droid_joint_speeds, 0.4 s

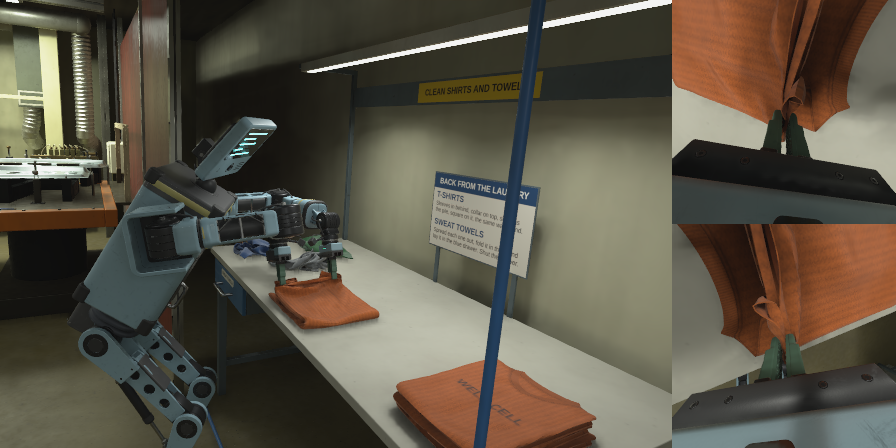R joints 130 -8 -102 97 -85 95 81, 386 59 868, 13 -30 -95, 35 -88 32, 7. L joints 123 38 -97 94 -84 66 76, 575 134 869, 12 -30 -95, -35 88 -33, 8. Torso joints 357. Base. Camera 406 -1514 1404, 10 98 -20, 99 -9 6

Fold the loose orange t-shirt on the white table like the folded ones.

[-0.13, -0.21, -0.12, -0.19, -0.09, 0.09, 0.03, 0.93, -0.13, 0.16, -0.04, 0.12, -0.06, -0.31, -0.07, 0.96, 0.000, 0.000, 0.000, 0.000]
